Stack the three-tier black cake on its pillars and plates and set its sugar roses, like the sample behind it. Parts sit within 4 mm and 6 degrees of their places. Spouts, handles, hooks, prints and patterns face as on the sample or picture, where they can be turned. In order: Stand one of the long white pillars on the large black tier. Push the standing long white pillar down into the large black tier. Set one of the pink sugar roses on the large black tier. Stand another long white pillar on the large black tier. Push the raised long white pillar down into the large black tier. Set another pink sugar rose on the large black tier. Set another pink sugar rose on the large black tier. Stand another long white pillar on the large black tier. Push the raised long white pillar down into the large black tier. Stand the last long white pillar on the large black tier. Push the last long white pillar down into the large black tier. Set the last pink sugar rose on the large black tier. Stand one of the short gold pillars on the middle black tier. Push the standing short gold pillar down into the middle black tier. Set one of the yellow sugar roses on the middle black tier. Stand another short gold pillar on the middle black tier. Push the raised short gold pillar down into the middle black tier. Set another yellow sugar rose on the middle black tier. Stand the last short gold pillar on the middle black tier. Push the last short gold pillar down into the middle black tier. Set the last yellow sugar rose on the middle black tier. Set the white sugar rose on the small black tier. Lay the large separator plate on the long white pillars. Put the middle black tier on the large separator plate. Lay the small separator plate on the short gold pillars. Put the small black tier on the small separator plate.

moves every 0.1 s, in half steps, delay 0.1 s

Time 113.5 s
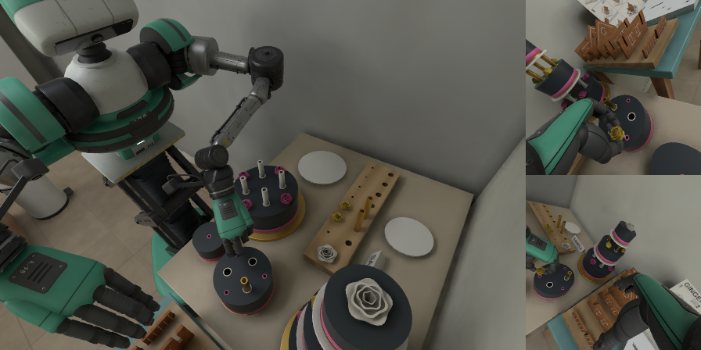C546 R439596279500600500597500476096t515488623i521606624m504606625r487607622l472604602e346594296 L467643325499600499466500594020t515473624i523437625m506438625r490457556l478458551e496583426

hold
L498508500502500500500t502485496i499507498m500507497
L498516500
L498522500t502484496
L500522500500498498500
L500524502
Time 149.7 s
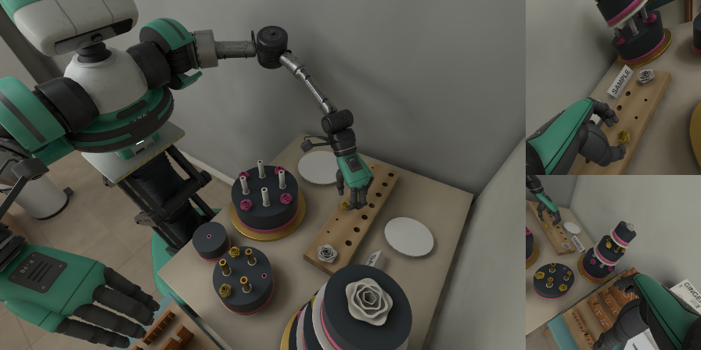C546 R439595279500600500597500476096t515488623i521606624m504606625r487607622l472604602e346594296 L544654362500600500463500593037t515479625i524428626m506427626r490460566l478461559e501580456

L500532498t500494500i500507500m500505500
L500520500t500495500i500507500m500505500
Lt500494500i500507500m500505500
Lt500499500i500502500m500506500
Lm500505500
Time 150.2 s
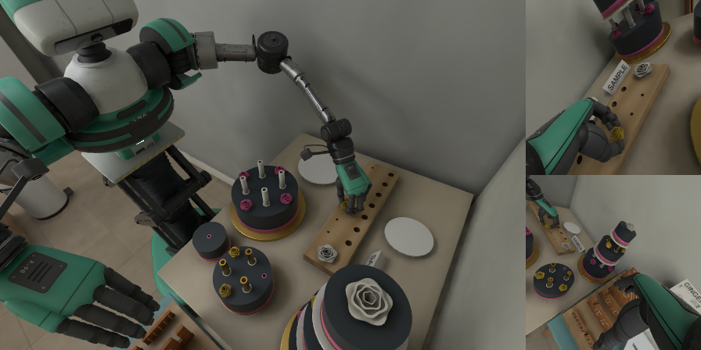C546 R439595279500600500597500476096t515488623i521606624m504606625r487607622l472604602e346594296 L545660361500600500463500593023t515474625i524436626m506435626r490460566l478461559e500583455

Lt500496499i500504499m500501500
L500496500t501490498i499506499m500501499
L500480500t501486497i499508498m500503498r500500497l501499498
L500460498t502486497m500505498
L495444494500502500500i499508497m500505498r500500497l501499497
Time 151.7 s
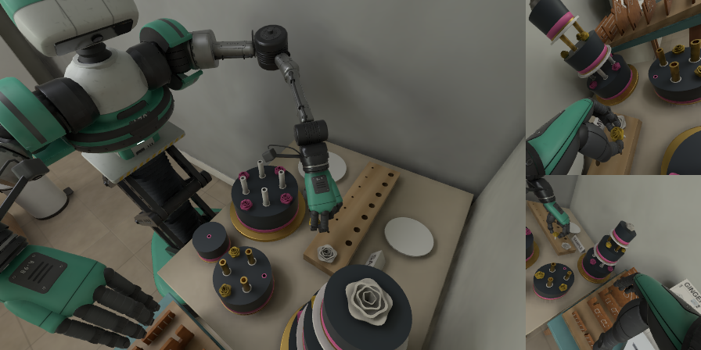C546 R439596279500600500597500476096t515488623i521606624m504606625r487607622l472604602e346594296 L516643337501600500488500599020t514473625i525438626m506437625r490459557l478459552e501575443

L417490427500520502500e486500437
L417490427498520502500e484502431
L417488427498520500500t503487496r500499499
L421492433500516500500
L428498438500514500500
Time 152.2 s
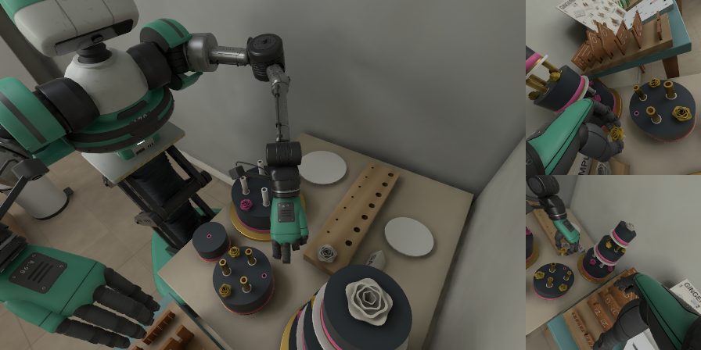C546 R439596279500600500597500476096t515488623i521606624m504606625r487607622l472604602e347594296 L495640318500600500506500600020t514472625i525438626m506437625r490458556l478458551e497575427

L448508455498512500500
L467514473498508500500
L487514489500504500500
hold
hold
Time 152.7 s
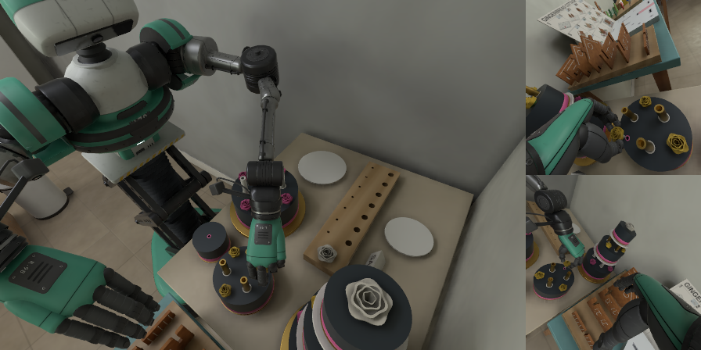C546 R439596279500600500597500476096t515488623i521606624m504606625r487607622l472604602e347594296 L485642310500600501514499599020t515472624i525437626m506437625r490457556l478458551e492578416

hold
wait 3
L500502502498494498500t503485496i498510497m500506497
L498506504496488498500t503484496
L498510504496488498500e503488508
L498510502496492500500
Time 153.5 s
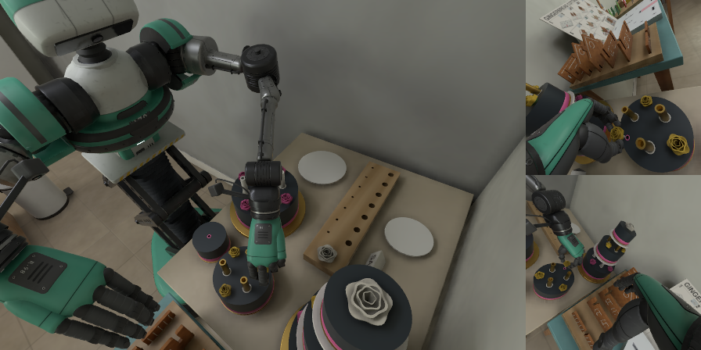C546 R439596279500600500597500476096t515488623i521606624m504606625r487607622l472604602e346594296 L485643310501600499509501600020t515472624i525438626m506437625r490457556l478458551e492578417

L498514502498496500500
L498522502
L500526500
L500528500t503483496i498511497
L500528502t504481495m499507498
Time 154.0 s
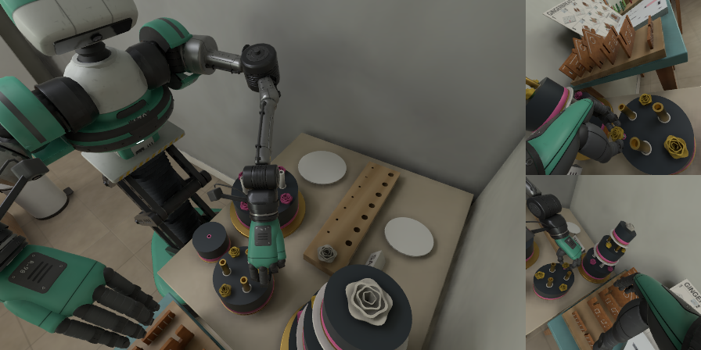C546 R439596279500600500597500476096t515488623i521606624m504606625r487607622l472604602e346594296 L485647310501600497505503600020t515472624i525438626m506437625r490457556l478458551e492578417

L500524502
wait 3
Lt502486496i498509497m500505498
L502500500t501495499i499503499m500502499
L502496500t500501500i500499500m500499500
L500494500t500501500i500499500
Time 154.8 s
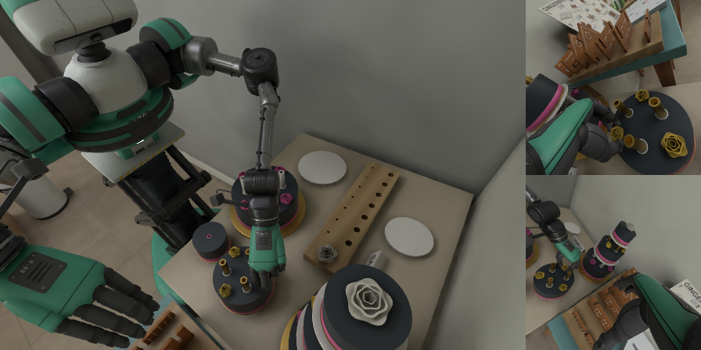C546 R439595279500600500597500476096t515488623i521606624m504606625r487607622l472604602e346594296 L484651310501600497506503600020t515472625i525437626m506437625r490457556l478458551e492581417

L500488500t500502500i500498500m500498500
L500480500t500502500i500498500m500498500
L500474500t500505500i500493500m500494500r500501501l500501501
L500470502500498500500t500510500i499488499m500489500r500503503l500501504
L504466504500494500500t500514500i499485499m500485500r500502506l500501503e505474506
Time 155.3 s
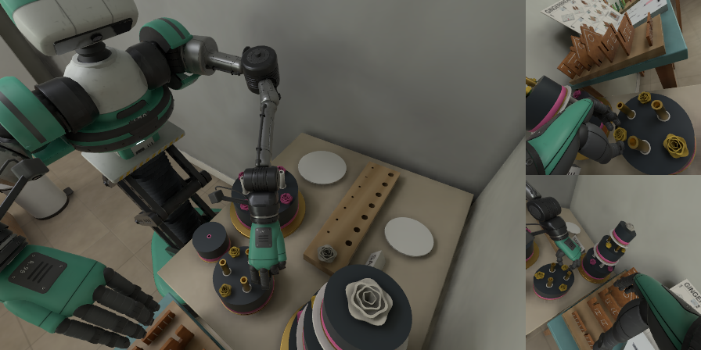C546 R439595279500600500597500476096t515488623i521606624m504606625r487607622l472604602e346594296 L485647310501600497505502600027t515476625i525433626m506434625r490458556l478459551e492579417

L514464505500490500500t500514499i499485499m501485500l501501505e505468508
L537476513500484500500t500509500r500500503l501501504e507476513
L556492523502478502500t500504500r500500502l501501504e510490521
L577514531502474502500i500499500m500498500r500500502
L590526534502472500500r500500502
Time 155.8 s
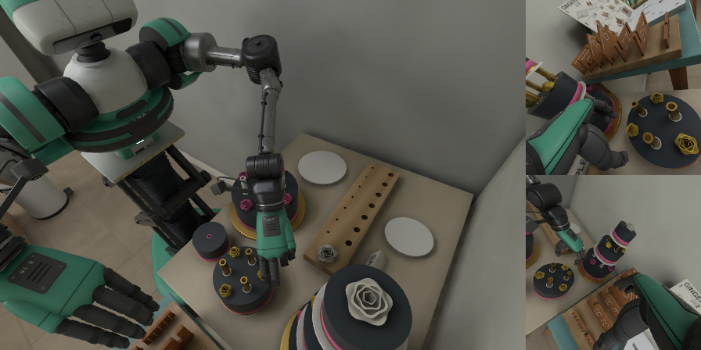C546 R439596279500600500597500476096t515488623i521606624m504606625r487607622l472604602e346594296 L491641313501600498494502600062t515492625i524415625m507416625r490460562l479461558e494574420

L594534537502472500500r500500502l500500501
L592534538502472500500r500500502
L588532534500474500500e505512514
L581530531500478500500
L563522524500484500500
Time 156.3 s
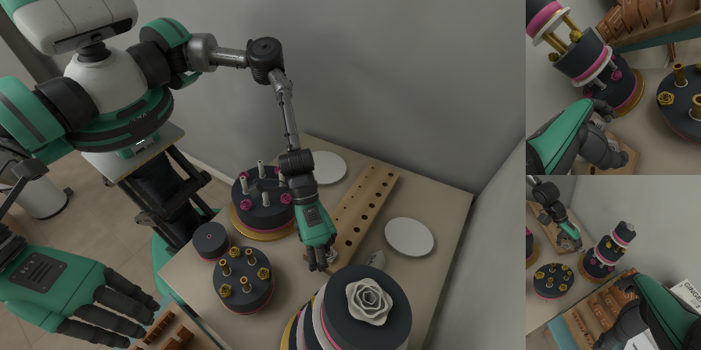C546 R439596279500600500597500476096t515488623i521606624m504606625r487607622l472604602e346594296 L514649322500600499470501596062t515492625i524415625m506415625r490460565l479461559e496577426

L542516518502490500500
L521506508
hold
hold
L500500500
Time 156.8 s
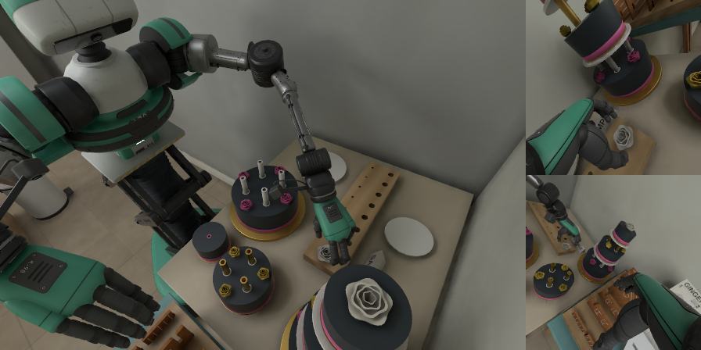C546 R439595279500600500597500476096t515488623i521606624m504606625r487607622l472604602e346594296 L524653325500600500463500593062t515492625i524415625m506415625r490460565l479461559e496580427

hold
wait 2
L500514500t500498500i500503500m500503500
L502530500t500496500i500506500m500505500
L502540500m500505500
L500534500498500500500t500496500i500505500m500505500
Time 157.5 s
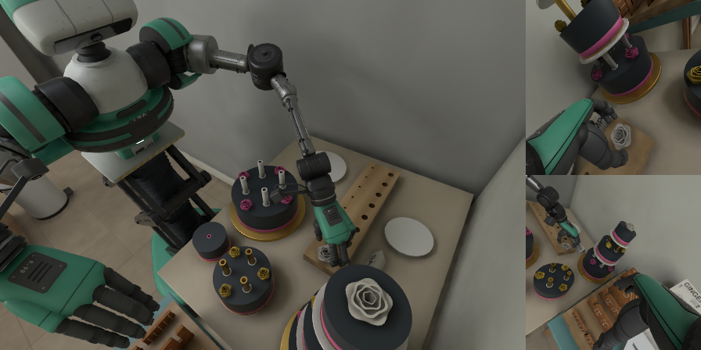C546 R439595279500600500597500476096t515488623i521606624m504606625r487607622l472604602e346594296 L524656325500600500463500593058t515490625i524417625m506417625r490460565l479461559e496581426

L500520500t500496500i500505500m500505500
Lt500496500i500505500m500505500
Lt500496500i500505500m500505500
Lt500496500i500505500m500505500
Lt500496500i500505500m500505500
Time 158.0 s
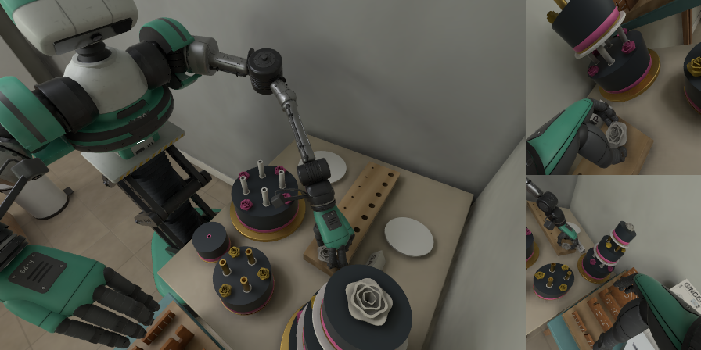C546 R439595279500600500597500476096t515488623i521606624m504606625r487607622l472604602e346594296 L524660325500600499463501593044t515485625i524426625m506425625r490460565l479461559e495584425

L500496502t500498500i499500500m500501500
L500478502t500493499i499501500m500502499r500500499l500500499
L500456500t501488498i499503499m500503498r500500497l501500497e507472507
L494436501t501488498i500505499m500505498e509460511
L482430504t501488498i500507499m500507498r500500497e511456515
L455432508r500500497l501500498
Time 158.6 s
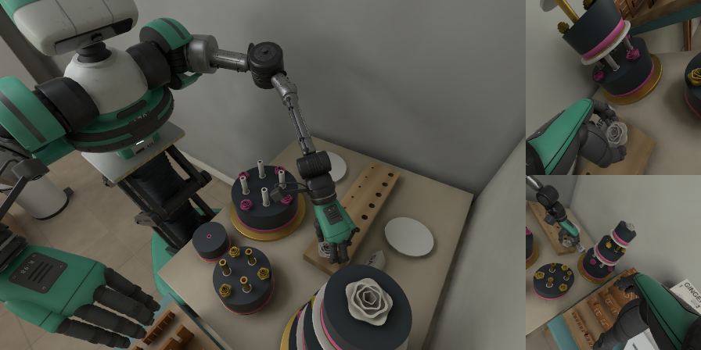C546 R439596279500600500597500476096t515488623i521606624m504606625r487607622l472604602e346594296 L524653325500600499463501593041t515483624i524426625m506426625r490460563l479461557e496580427

L427440515500500502500i499507499l500500498
L403454519t500488498r500500497l500500498
L390472522r500500497l500500498
L384484523e502472518
L384486523r500499498l500499498e501478510
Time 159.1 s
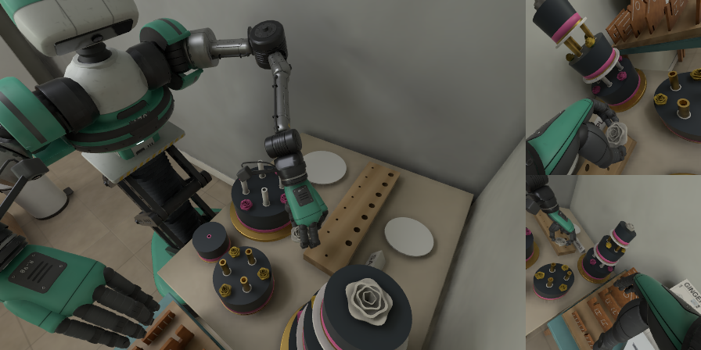C546 R439595279500600500597500476096t515488623i521606624m504606625r487607622l472604602e346594296 L505640329500600499463501593041t515483624i524427625m506427625r491460559l479461554e499569435

L384486523502500502500e498480500
L384488525e497488494
L386484523t501488498r499499499l500499499e495488486
L384488523e494492480
L384490523e491492471
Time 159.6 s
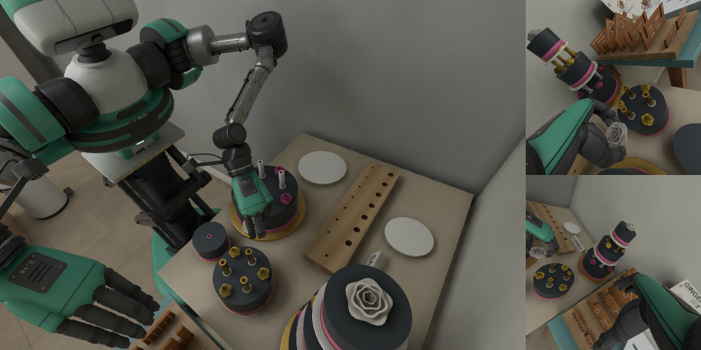C546 R439595279500600500597500476096t515488623i521606624m504606625r487607622l472604602e346594296 L476637336500600499462501593041t515483624i524427625m506427625r490459557l479460552e499565435

L386496523r500498499l500499499e488498461
L399516519e488508457
L419534516e488518457
L449544511
L474544506
